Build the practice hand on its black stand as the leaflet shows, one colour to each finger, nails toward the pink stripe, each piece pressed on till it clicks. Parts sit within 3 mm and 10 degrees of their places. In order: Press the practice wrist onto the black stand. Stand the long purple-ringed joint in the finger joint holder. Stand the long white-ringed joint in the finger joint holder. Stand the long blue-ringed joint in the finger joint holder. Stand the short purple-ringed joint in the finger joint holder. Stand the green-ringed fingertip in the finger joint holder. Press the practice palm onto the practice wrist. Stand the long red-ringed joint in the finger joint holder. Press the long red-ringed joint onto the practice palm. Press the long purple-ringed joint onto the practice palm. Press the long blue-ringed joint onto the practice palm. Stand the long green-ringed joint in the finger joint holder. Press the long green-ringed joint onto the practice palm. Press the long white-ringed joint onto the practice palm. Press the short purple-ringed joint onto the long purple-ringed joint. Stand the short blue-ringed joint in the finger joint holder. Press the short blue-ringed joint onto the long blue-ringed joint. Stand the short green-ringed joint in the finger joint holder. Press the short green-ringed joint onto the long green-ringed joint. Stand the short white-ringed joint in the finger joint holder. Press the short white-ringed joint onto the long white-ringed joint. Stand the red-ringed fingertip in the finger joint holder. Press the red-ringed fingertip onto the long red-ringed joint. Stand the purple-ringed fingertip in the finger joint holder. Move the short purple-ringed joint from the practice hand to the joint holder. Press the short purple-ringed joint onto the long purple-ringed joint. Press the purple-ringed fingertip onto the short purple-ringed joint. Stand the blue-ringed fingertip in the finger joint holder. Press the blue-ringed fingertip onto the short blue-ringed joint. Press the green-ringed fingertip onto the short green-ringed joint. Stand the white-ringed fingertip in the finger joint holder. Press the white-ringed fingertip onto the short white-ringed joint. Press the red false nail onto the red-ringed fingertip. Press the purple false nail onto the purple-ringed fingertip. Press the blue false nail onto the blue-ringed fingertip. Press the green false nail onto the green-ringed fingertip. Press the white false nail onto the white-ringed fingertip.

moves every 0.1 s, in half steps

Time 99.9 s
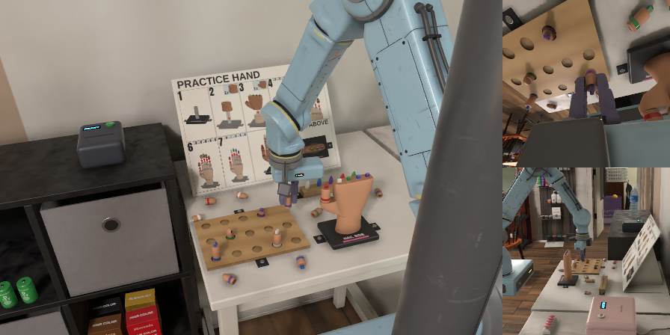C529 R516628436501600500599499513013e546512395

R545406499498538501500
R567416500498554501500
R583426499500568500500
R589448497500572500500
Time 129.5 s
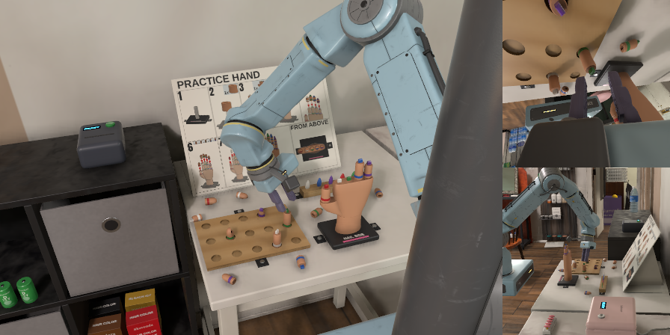C529 R515634435539592496564476573027e552528417

R499498503519550547500
R499500503512542540500
R498500501506532532500
R501500502503520519500
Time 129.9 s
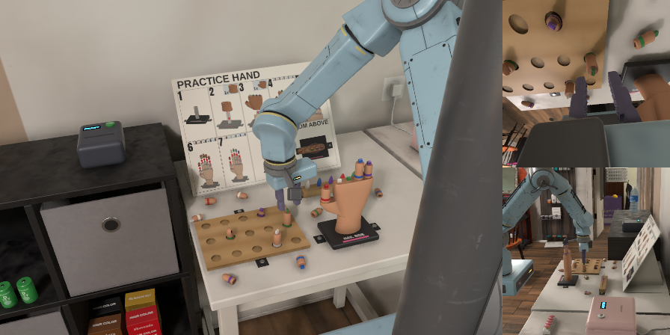C529 R515633436504600500591497542027e566524414

hold
R500500500499502503500
hold
R500500500500500500500
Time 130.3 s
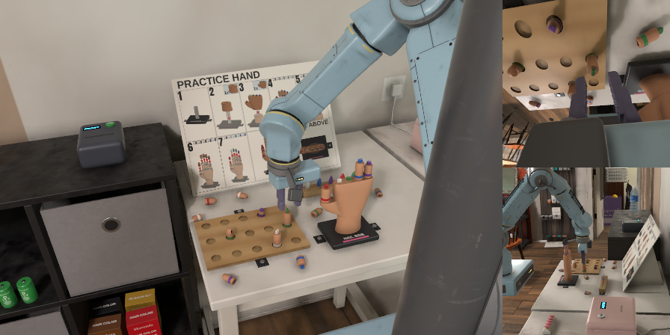C529 R515633436500600500592500538027e568523414

R500500500
R501504502
R501510502
R499518503
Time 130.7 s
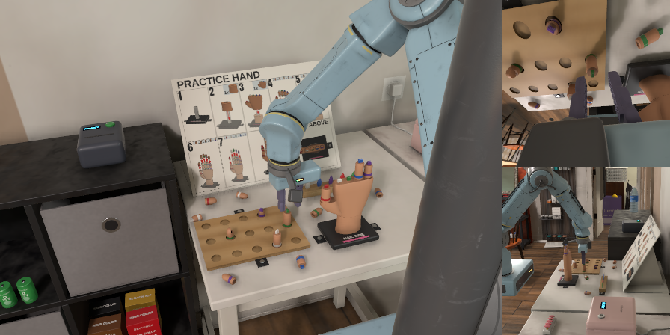C529 R515634436500600500592500538027e567524415

R499532503e493520522
R501536502e491522523
R500526500e493516514
R499512498500498500482
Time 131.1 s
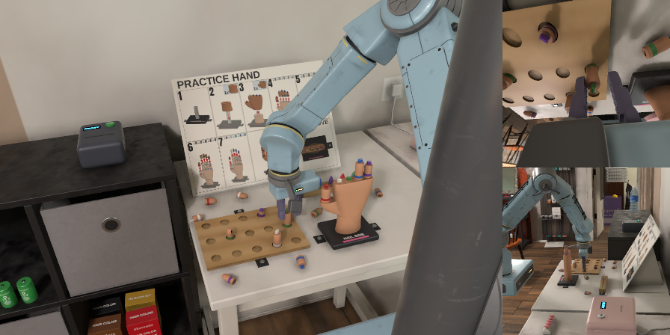C529 R515641436500600500592500538027e566528418

R500506500
hold
hold
hold
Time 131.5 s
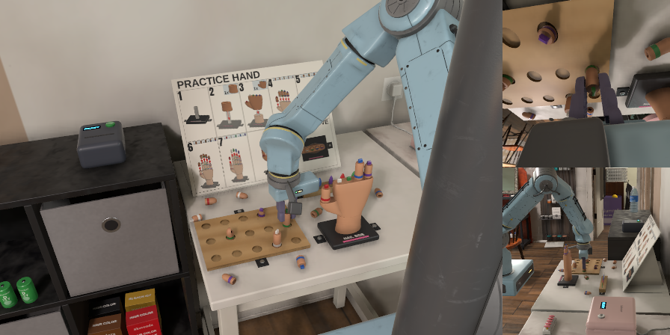C529 R515641436500600500592500539015e565528419

hold
R500496500
R500490500
R503474501500504500500
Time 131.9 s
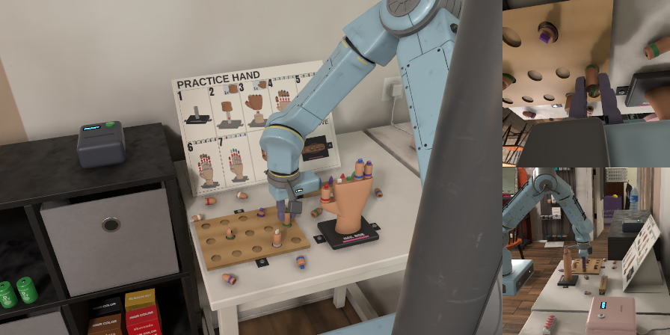C529 R515641436500600500592500539015e566528418

R506448498500510500500
R517422496500524500500
R534406494500544500500
R548400493500562500500e541436416
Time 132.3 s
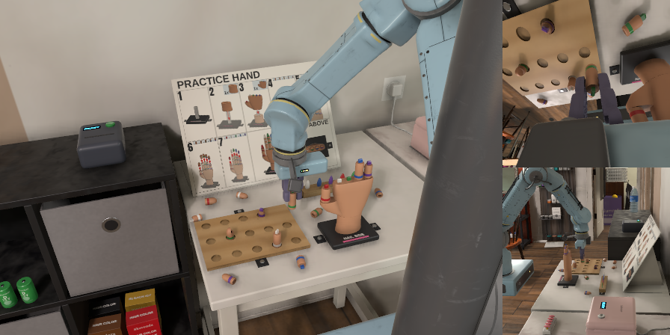C529 R519625436500600501598500520015e571517407

R557396492500576500500e538436404
R561402491498582501500
R561412491498582501500
R562432493500582500500
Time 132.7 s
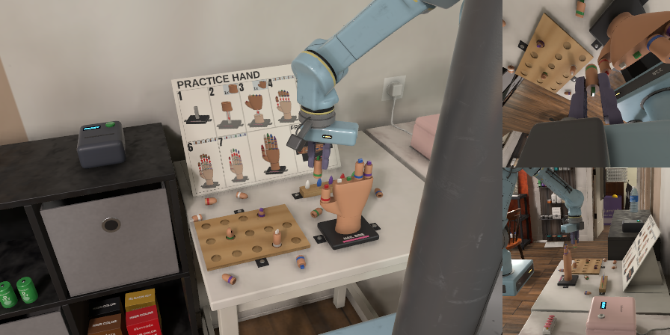C529 R532604434500600500592500462015e577504385

R561460491500582500500
R555488493500574500500
R546510497500558500500
R532520498500540500500
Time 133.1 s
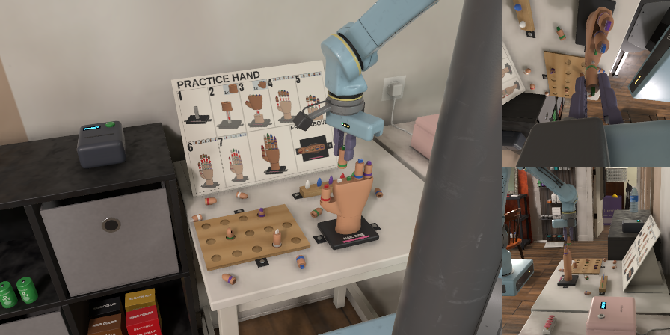C529 R543600433501600500560500420015e575500375

R516518499500522500500
R504512499
hold
R500502500
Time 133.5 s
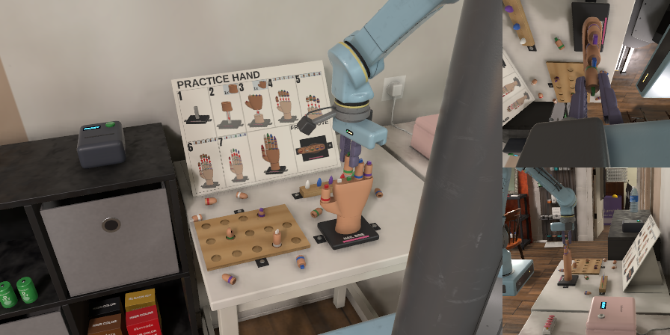C529 R546603432501600500552500414015e576501376

hold
hold
R502502499
R504506499499502498500
R506508501
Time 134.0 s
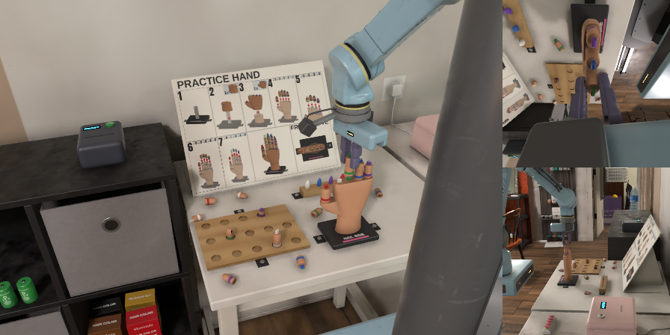C529 R546603432501600500551499414015e576501376

R504508502e509504511
R503510501
R500512500
R500512500
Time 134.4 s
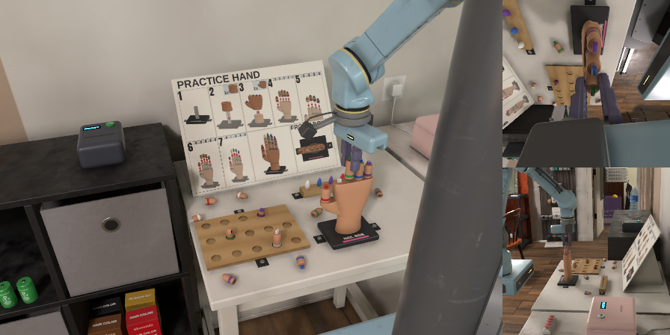C529 R547605433501600500551499414015e577502378

R500516500
R500518500
R500518500498500501500
R500514500
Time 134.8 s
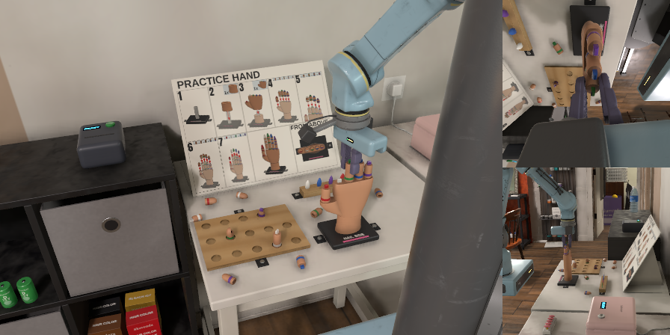C529 R547607433501600499551499414015e577502380

hold
R500510500
R500506500
R500502500
R500498500
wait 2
R500500500
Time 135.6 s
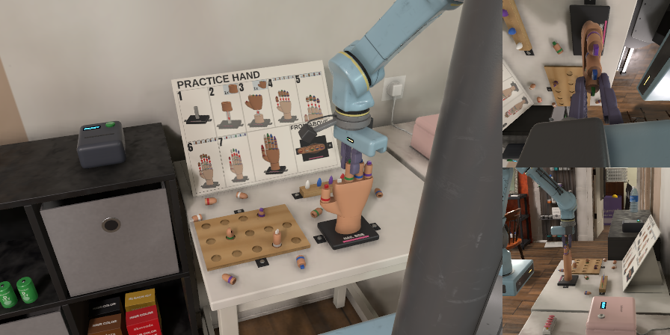C529 R547607433501600499551499414015e577502380

R500500500500500500510
hold
hold
hold
R500502500
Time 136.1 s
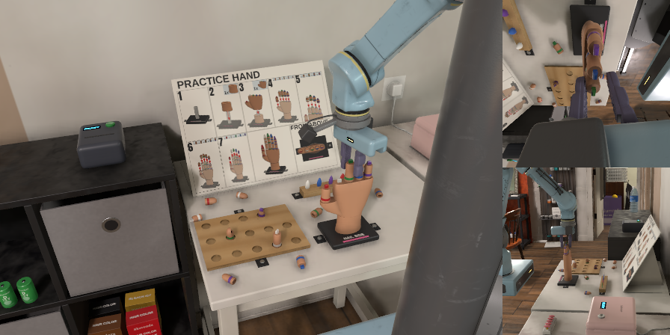C529 R547607433501600499551499414025e577502380

R499502503
R498498504
R498488504
R498478501
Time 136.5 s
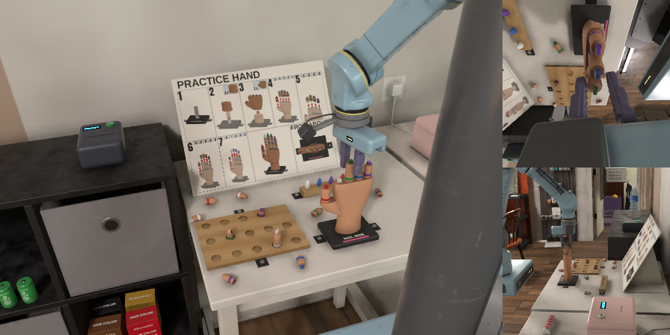C529 R546606433501600499551499414025e577502380

R497468499
R492462498500496500500
R476474492500486500500
R456498488500476500500
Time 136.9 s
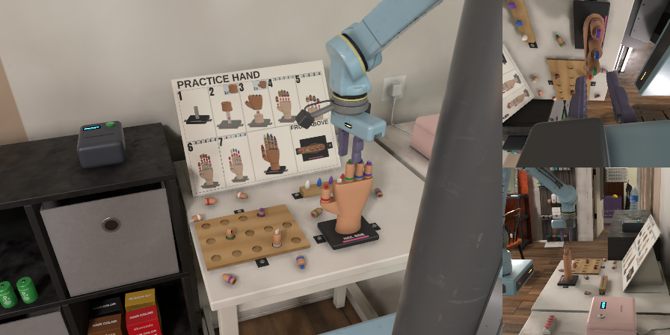C529 R544599433501600499555499416025e576500375

R430524481500462500500
R412544474501452502500e486520552
R402568471501448502500e478530576
R400586472500446500503e462542592
